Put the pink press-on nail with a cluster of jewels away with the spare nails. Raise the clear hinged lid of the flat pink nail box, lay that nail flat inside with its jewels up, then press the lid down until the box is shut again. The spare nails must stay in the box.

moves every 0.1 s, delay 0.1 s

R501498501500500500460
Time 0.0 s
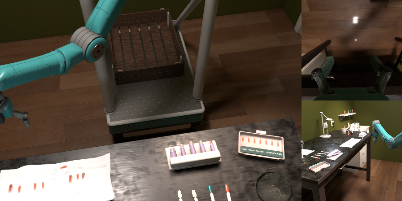C554 R377732393500600500599500515096

R504497501498499502460
R509496500494498506460
R519494499491497508500
R528490499489496509460
R538486500489494510460
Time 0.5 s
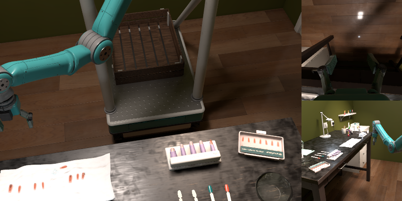C554 R385729392489599488597513518065

R547484500490493509475
R550484499491493508500
R551484499492492507500
R552483499493492507500
R552483499494492506500
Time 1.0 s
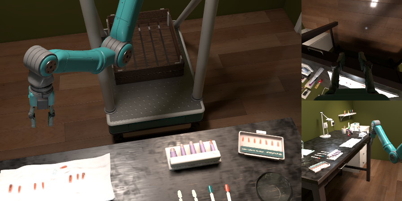C554 R411721391477592469591532528040

R552483499494492505500
R551484499494492505500
R552484499495492505500
R552485499496492505500
R552487500496492504500
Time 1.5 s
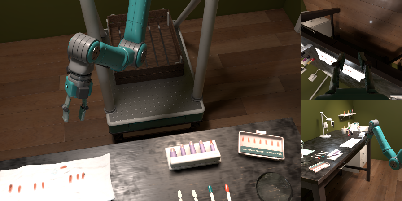C554 R440712391473586456582545537040

R553488499496492504500
R553489499497492504500
R553490499498492504500
R553492500498492504500
R554494500499492504500
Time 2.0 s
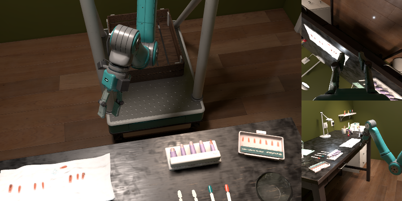C554 R469707390473581448571553546040

R554495500499492504500
R553496499500492504500
R553497499500492505500
R553498500500492505500
R553499500499492505500
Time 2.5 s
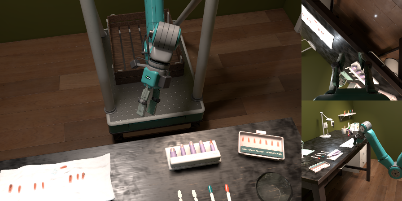C554 R499706389473578444558560555040

R553499500498492505500
R554500500496491505500
R553499499495491505500
R553499499494492505500
R553499499494492506500
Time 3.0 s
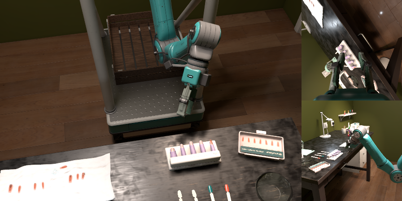C554 R528706388474571434543569558040

R553499500494491506500
R553499500494491505500
R553499499494491505500
R554499499494491505500
R554498500494492505500
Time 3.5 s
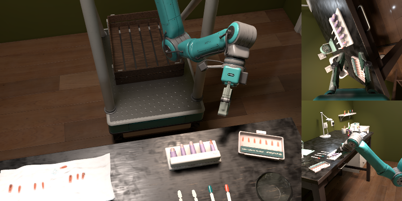C554 R558706387478560423525579555040

R553498500494492505500
R550499499494492505500
R545499499495492504500
R535498500496494503500
R522498501497496502500
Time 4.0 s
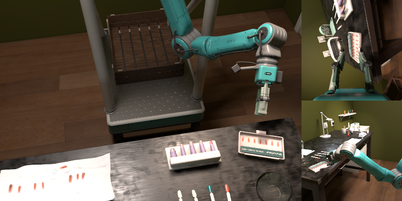C554 R584706387484551416511586550040

R510498500
R503499500
R500499501500499500500
hold
hold
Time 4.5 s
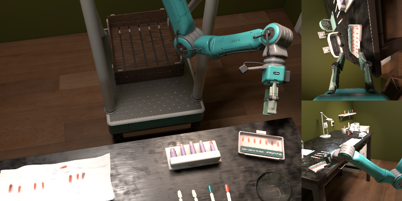C554 R587706387485550415508587549040

R497502497
R494509492500501500500
R492514489
R492516489500501500500
R493515490
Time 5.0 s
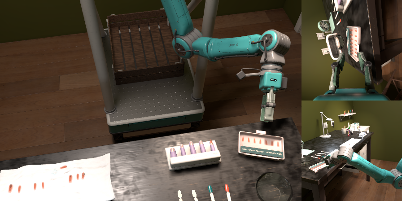C554 R585712382484550415509587549040

R495512491
R497508492
R498504491
R498501490
R497500492
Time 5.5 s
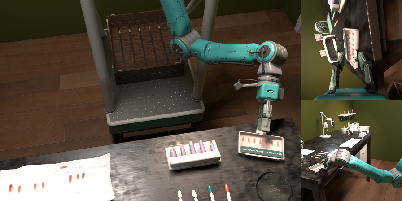C554 R583716376484550415509587549040

R498496496
R500493500
R500489502
R499486501
R499483499
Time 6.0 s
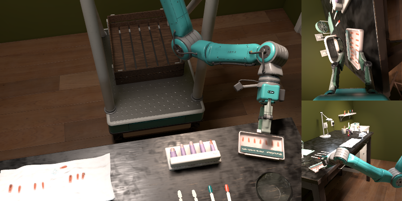C554 R583713375484550415509587549040

R499480497
R498477494
R497476490
R496476487
R496478483
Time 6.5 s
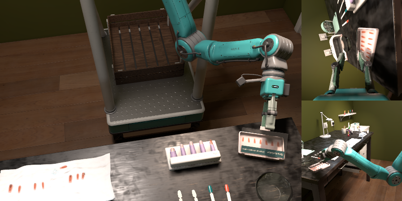C554 R582701371484550415509587549040

R496481480
R495483478
R494487477
R494491477
R495494478
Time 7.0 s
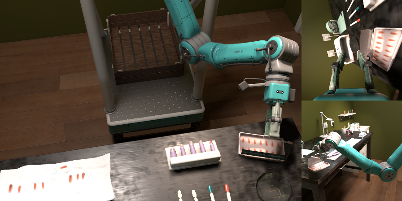C554 R579694357484550415509586549040

R495498480
R496500485
R497500490
R498499495
hold
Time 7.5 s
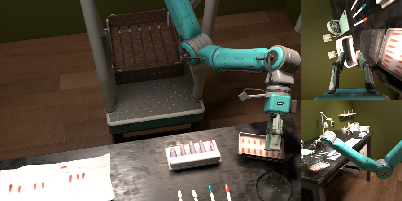C554 R578694350484550415509586549040

hold
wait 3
R499497501
R499497502
hold
hold
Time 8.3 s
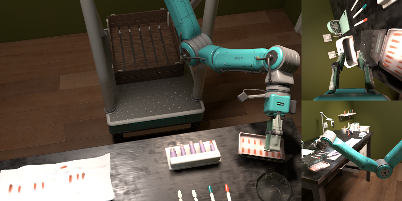C554 R577694350484550415509587549040

R500498502
R501496510501501500500
R500494519502501501516
R490494523505502503500
R477495521509503506500
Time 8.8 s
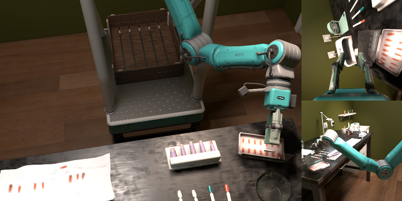C554 R576692357481553417508585552040

R462499510511503507500
R452503499512504508500
R447504493512504509500
R447503492513504509500
R447504493513504508500
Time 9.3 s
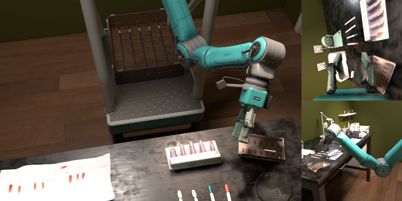C554 R552694357468566432500572569056

R448504493512504508500
R448504493512504508500
R448503493512504508500
R448503493512504509500
R448504493512504509500
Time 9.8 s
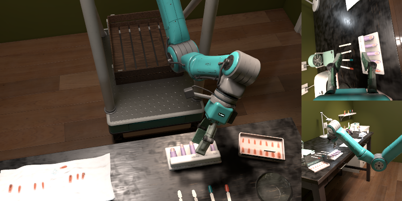C554 R520697352451573453495552586056

R449503493512504508500
R449502493512504508500
R449504494512504508500
R449504493512504509500
R449505493511504508500
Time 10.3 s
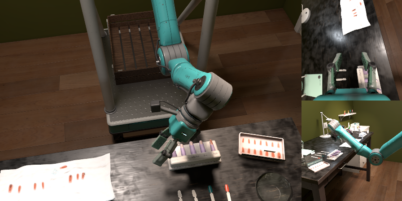C554 R495700349438574472496532595056

R449506493511504508500
R450509493510503508500
R451511493510503507500
R451512494509503507500
R452513494508502506500
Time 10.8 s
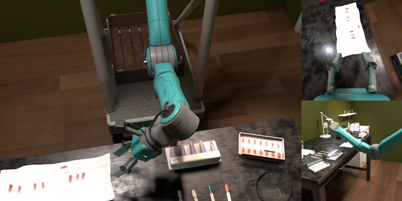C554 R467706344427568491499511599056

R457513494508502505500
R463511495507502505500
R475508497504501504500
R485504498502500502500
hold
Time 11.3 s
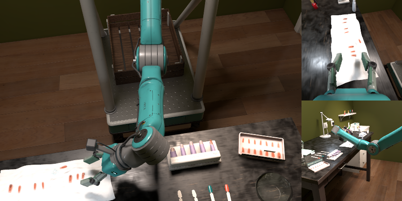C554 R450711342422563501502500600056

hold
R500499501
R500499501
hold
hold
hold
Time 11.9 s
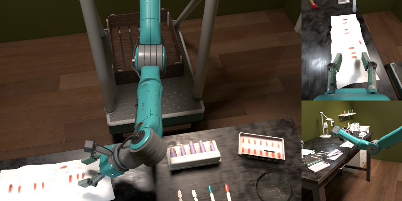C554 R449712342422563501501500600056

R501499501
hold
R501498501
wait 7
R497503502500501500468
R493506504500503500500
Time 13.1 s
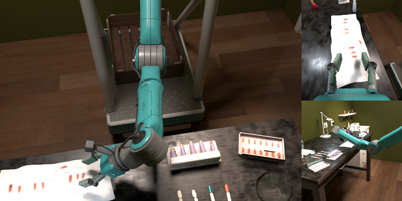C554 R450712342422563501502500600056

R491507505500503500500
R492507505500502500500
R495506504
R499503502500501500500
R500501501
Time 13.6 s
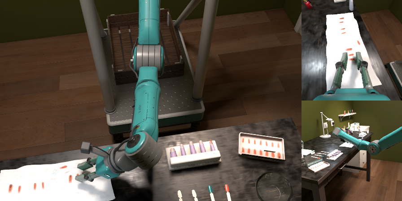C554 R446716343422563504506500600024

R500502500
R500503501
R500503501
R500504501
R500505501
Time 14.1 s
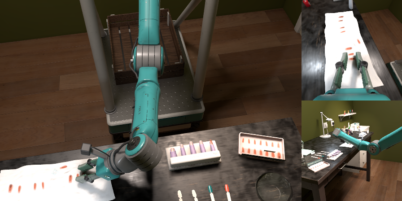C554 R446718343422563505506500600024

R501503501
hold
hold
R500499501
R500498501500500500495
hold
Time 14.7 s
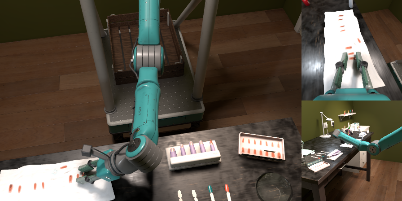C554 R446719343422563505506500600024

hold
hold
hold
R500497502
R500493502
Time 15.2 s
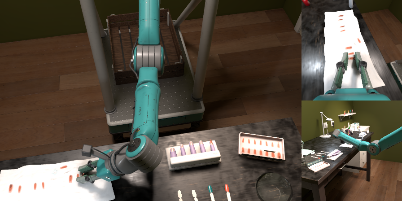C554 R446719343422563505506500600020

R500488501
R500485500
R500489501
hold
hold
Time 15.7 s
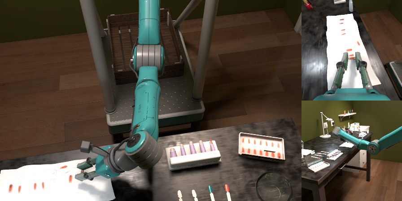C554 R446714343422563505506500600020

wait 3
R499498501
hold
hold
R500499501
hold
R501498501500499500500
R508492503500497500500
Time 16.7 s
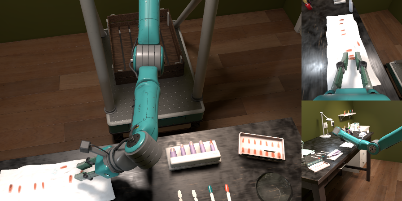C554 R446714343422563504506500600020

R518486505500494500500
R529479507500491500500
R538474508500488500500
R545477510500486500500
R549484512500484500500
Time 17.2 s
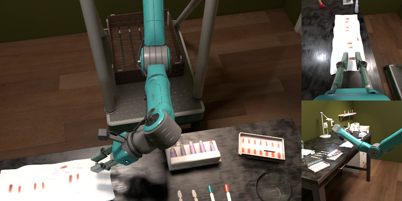C554 R463704347423563489486500599020

R551491513500483500500
R551496513500483501500
R552499513500483501500
R552500514500483500500
R552500514501483500500
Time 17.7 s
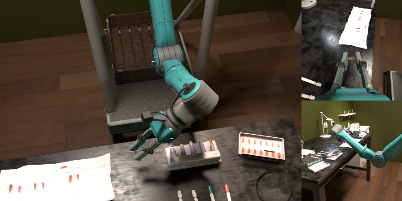C554 R492702354430562465455500589020

R552499514501483500500
R553499513500483499500
R552500513500483499500
R552499514500483500500
R552499514500483500500
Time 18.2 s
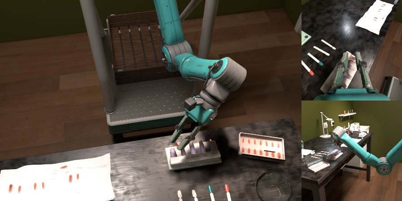C554 R521702361445563444429500570020

R552499514500482500500
R552500513500482500500
R553501512500483499500
R552504511500483499500
R551509508500483499500
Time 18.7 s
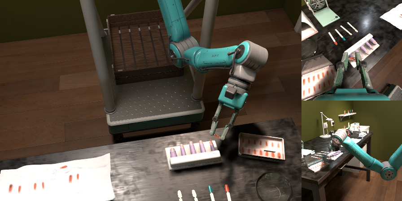C554 R550703367466563430410500543020

R551513505500485500500
R547515502500487500500
R540516500500488499500
R528512499500491499500
R516507500500495499500
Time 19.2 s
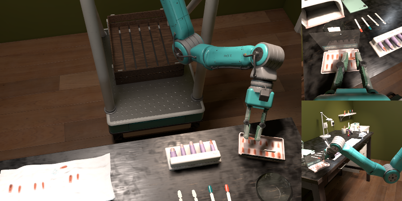C554 R574711368483563424402499521020

R506502500
R501500500500499500500
hold
hold
hold
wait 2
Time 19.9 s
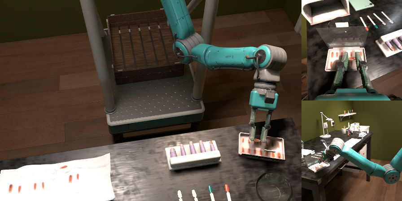C554 R576712368485563424402500519020

R498499500
hold
hold
R499498501
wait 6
R500507499
R500516498
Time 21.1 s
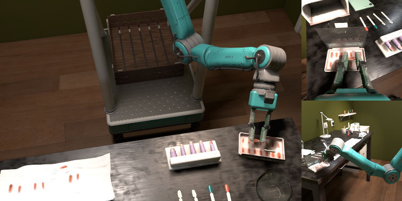C554 R575713367485563424402500519020

R499515499
R499509500
R499505500
R500503501500500499507
hold
